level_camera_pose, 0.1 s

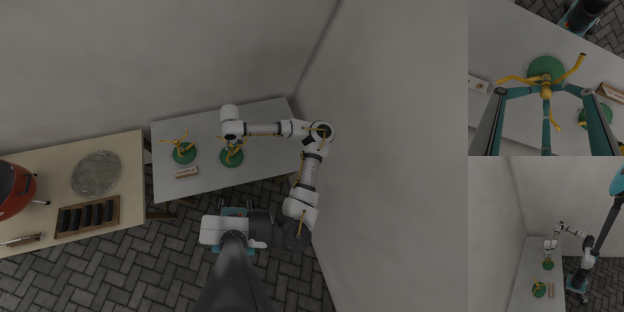R -19 843 392, 0 100 0, -99 0 -12, 21, tips 0 -16 198, 15 7 199, -15 9 198. Base. Camera 1030, 0 93 36, 100 0 0
R495711348500600500401500488021t500500500i500500500m500500500 B500500500

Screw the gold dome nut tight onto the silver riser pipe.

R495711348500600500408500540006t500517494i473489489m523484490
